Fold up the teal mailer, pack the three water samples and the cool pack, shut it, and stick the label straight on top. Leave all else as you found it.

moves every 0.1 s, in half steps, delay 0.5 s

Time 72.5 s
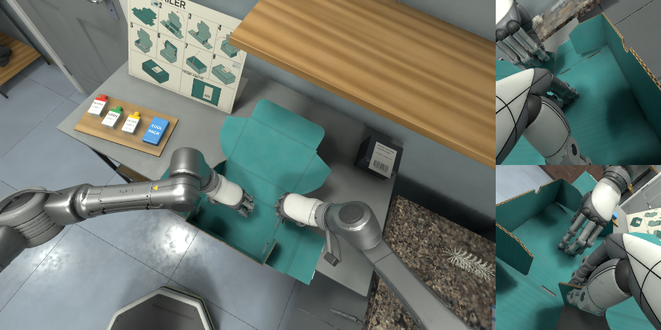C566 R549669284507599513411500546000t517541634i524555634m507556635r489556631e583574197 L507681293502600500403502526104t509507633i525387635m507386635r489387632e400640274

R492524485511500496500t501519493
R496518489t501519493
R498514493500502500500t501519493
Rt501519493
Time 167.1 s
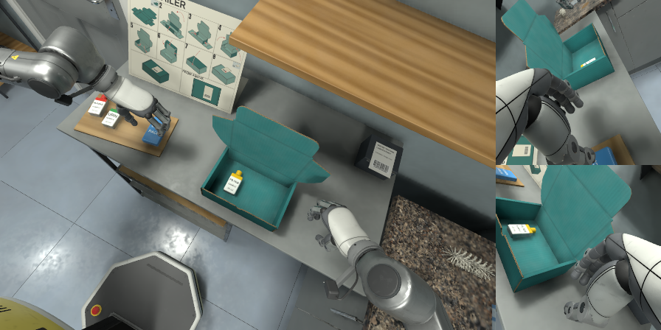C566 R562644272498600508486491599034t514525634i525576635m507576635r488576631e563565164 L445649342501600500402501522064t512489634i525409635m506409635r489409631e336594334

L411522554502502501500e473496483
L433546540
L468578517
L492576504
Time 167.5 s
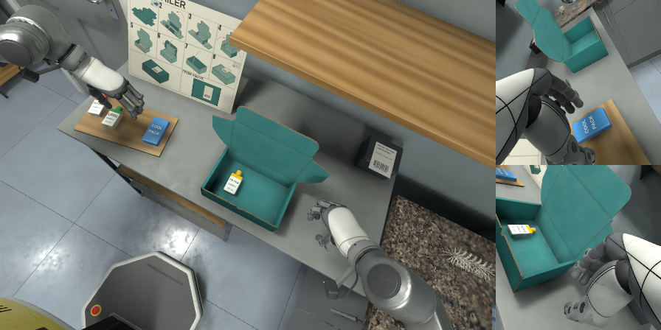C566 R561644272499600509486491599034t514525634i525576635m507576635r488576631e563565163 L425649354501600500403501523064t512489634i525409635m506409635r489409631e323591327

L498538499
hold
L498498496
hold
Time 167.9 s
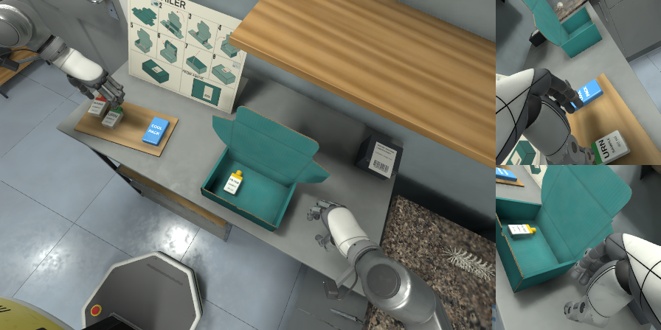C566 R561644272499600508486491599034t514525634i525576635m507576635r488576631e563565164 L410654364501600500403501524064t512489634i525409635m506409635r489409631e316591323

hold
hold
L503500500
L501498498500502500500
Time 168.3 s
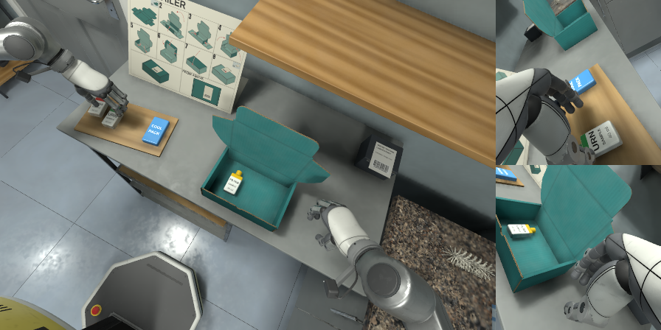C566 R562644272499600508486491599034t514525634i525576635m507576635r488576631e563565164 L409664365500600500403500524064t512489634i525409635m506409635r489409631e316596323

L498498499
L498498499500500500500
hold
L498504499
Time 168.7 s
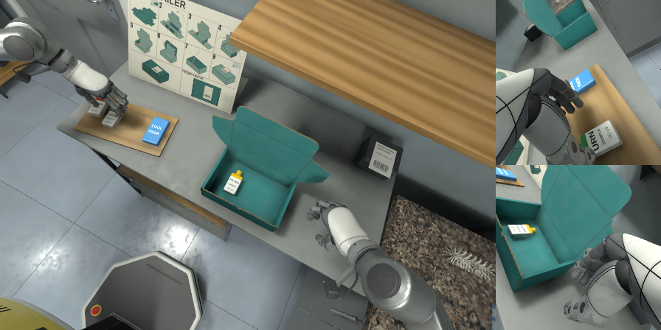C566 R561644272499600508486491599034t514525634i525576635m507576635r488576631e563565164 L409664365500600500403500524064t512489634i525409635m506409635r489409631e316596323

L497526497500502500500
L495548496500504500500
L497550497500504500500
L498542499
L498534499
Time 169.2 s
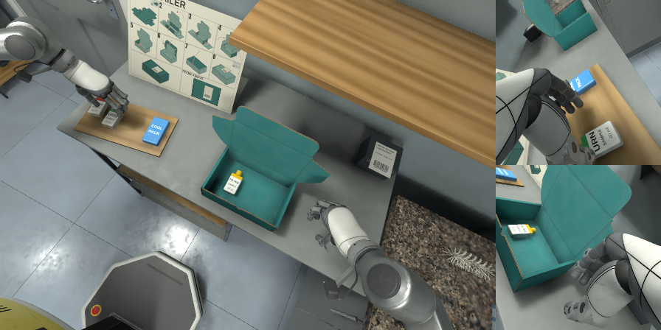C566 R561644272499600508486491599034t514525634i525576635m507576635r488576631e563565164 L409665365500600500403500525064t512489634i525409635m506409635r489409631e317596324

L498532496e507512504
L497518497
L498504499
hold
